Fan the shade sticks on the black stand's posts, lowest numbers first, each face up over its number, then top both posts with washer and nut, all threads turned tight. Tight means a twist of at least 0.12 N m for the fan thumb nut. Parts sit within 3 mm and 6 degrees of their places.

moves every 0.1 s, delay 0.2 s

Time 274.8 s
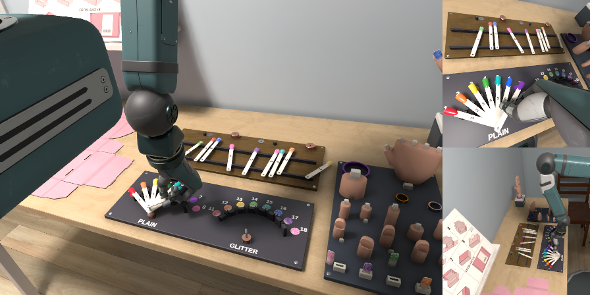C534 R466609363446584494579553529000t543547620i520545620m505540564e480465377

hold
hold
R500501500499500501500
R501502500497501501500
hold
R501501500
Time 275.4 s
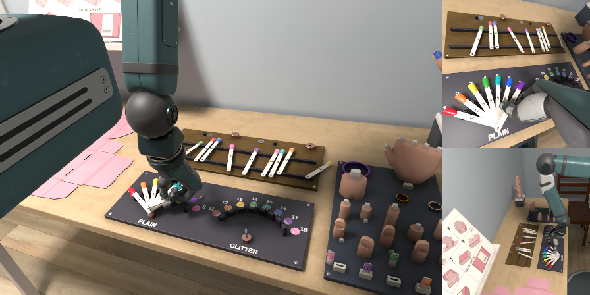C534 R466609363445583493579554528000t543547620i520545620m505540564e480465377

hold
R501500499
Ri500501500
hold
Rt500498500
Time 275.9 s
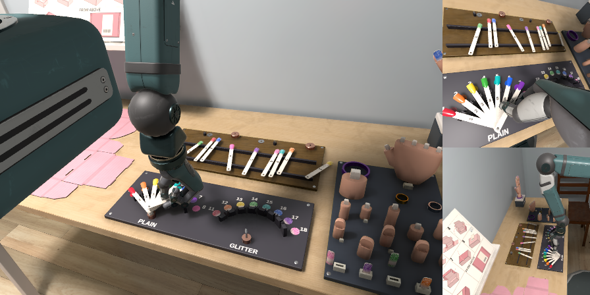C534 R466610363445583492579555527000t544547620i520545620m505540564e481465377

Rt500499500
hold
R500500500t500498500
hold
hold
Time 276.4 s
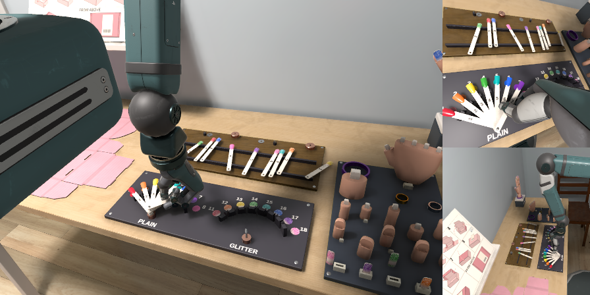C534 R466610363445583492579555527000t544545619i520545620m505540564e481465377

Rt500499500
Rt500502500i500499500
hold
hold
Rt500501500
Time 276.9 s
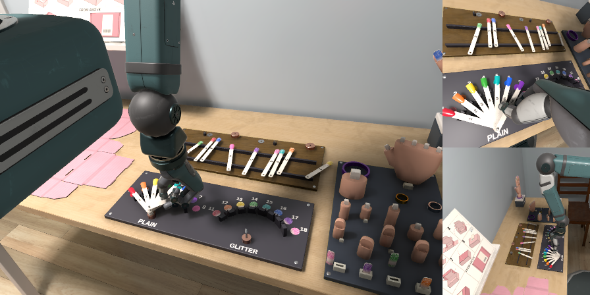C534 R466610363445583492579555527000t545545619i520545620m505540564e481465377

hold
Rt500499500i500501500
Rt504498500i501501500
Rt501496501i502502500
Rt501498500i501501500
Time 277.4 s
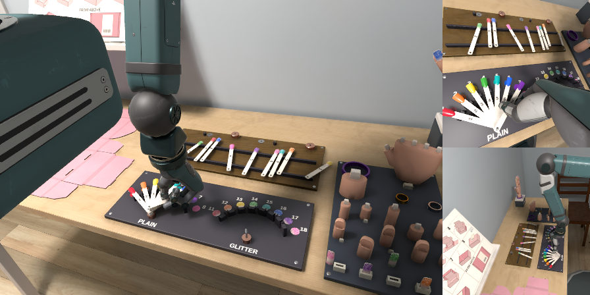C534 R466610363445583492579555527000t545546619i520545620m505540564e481465377

Rt503500499i500499500
Rt504502498i499499500
hold
hold
hold
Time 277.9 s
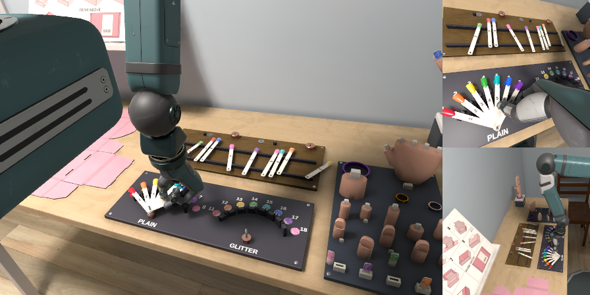C534 R466610363445583492579555527000t550544618i521545620m505540564e481465377

R501500499500501500500
hold
hold
hold
R496495493494499502500
R493491488490498504500
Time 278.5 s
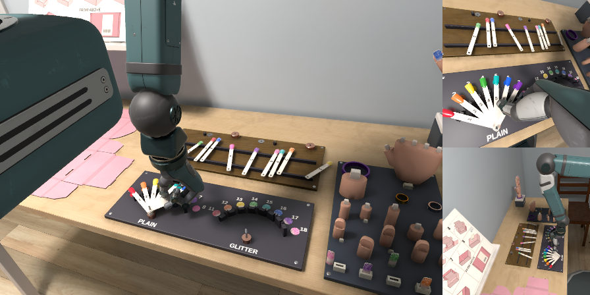C534 R466610362445583493579555526000t551545618i520545620m505540564e481465377

R495496487492498503500
R500505490
R503506495
hold
R500500501
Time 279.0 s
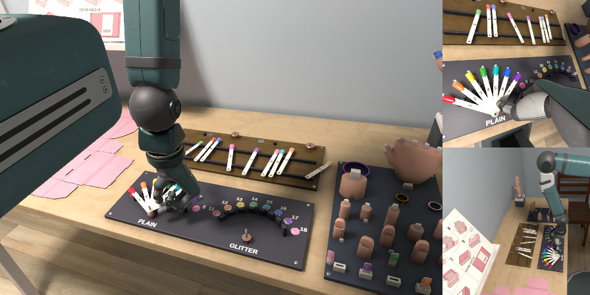C534 R464609357442580483577560522000t551545618i520545620m505540564e482464376

R498500500
R498500499
R499500498
R501500499
R501499501
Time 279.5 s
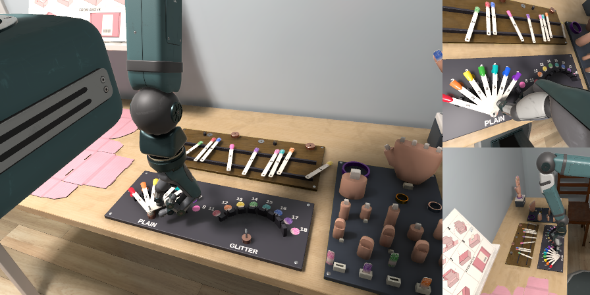C534 R464609357442580483577560522000t551545618i520545620m505540564e481465377

R500496503
R498493504
R497493507
R496495509
R497497507
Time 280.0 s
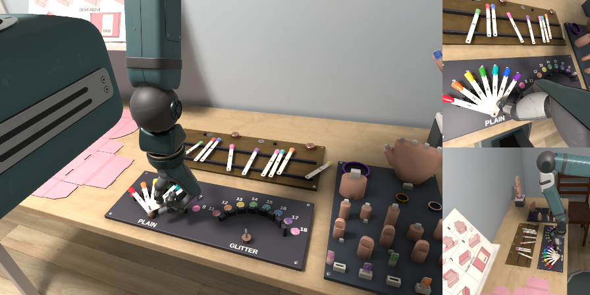C534 R464607358442580484577560523000t551545618i520545620m505540564e480462377

hold
hold
hold
R505494504500497500500
R510488511500494500500
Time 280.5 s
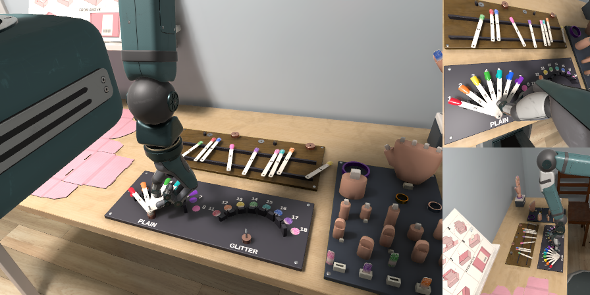C534 R463606360442580484577560523000t551545618i520545620m505540564e478461377

R518489520501489500500
R523495526501485499500
R526499529501483499500
R525500529501483499500
R524500529501482499500
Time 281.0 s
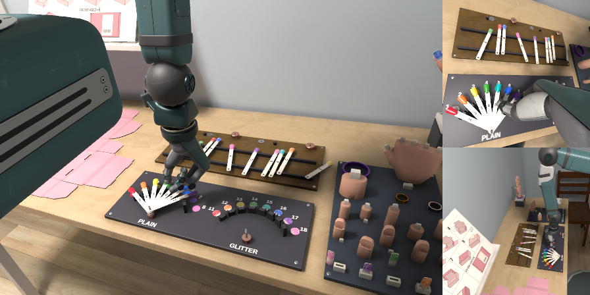C534 R474603372448581472570559541000t551545618i520545620m505540564e483455373

R524500527501482499500
R523500527501482499500
R522500526501483499500
R522499526501483499500
R522499526501483498500
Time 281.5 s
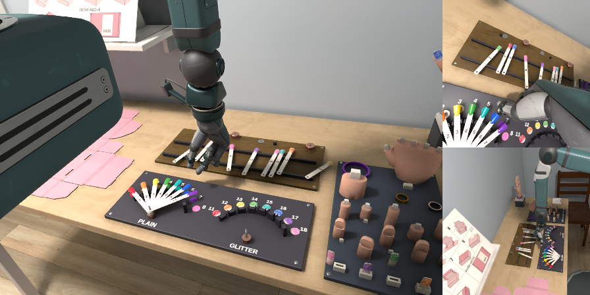C534 R486603385461582458554557562000t551545618i520545620m505540564e486456372

R522500525501482498500
R521500525501482498500
R521500524501483498500
R520501524501483498500
R518508521501485498500
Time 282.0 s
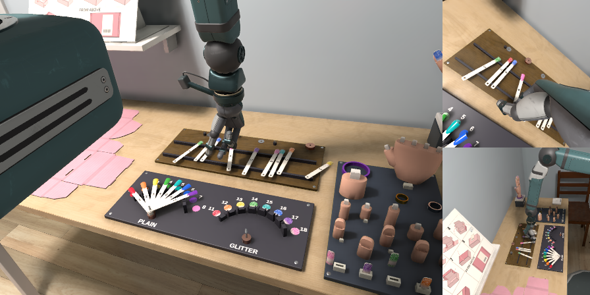C534 R497603397477583450536555575000t551545618i520545620m505540564e489460372

R515515518501487499500
R509518510500492499500
R504516504
R501510501
R500504500
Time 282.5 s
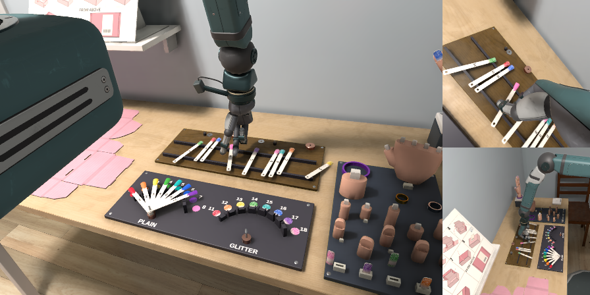C534 R504610404488584447522554581000t551545618i520545620m505540564e490470374

hold
hold
Rt496502501
hold
hold
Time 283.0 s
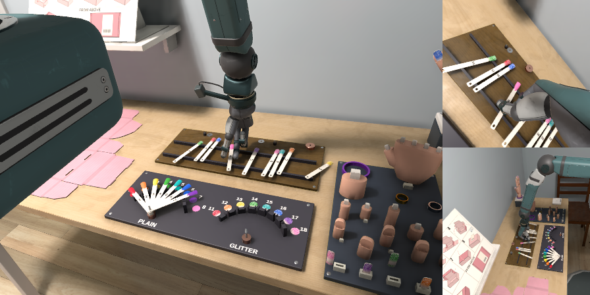C534 R504610404488584447522554581000t550545618i520545620m505540564e490470374

hold
hold
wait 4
R499501500499501501500t500499500
R498502501498502501500
R499504501
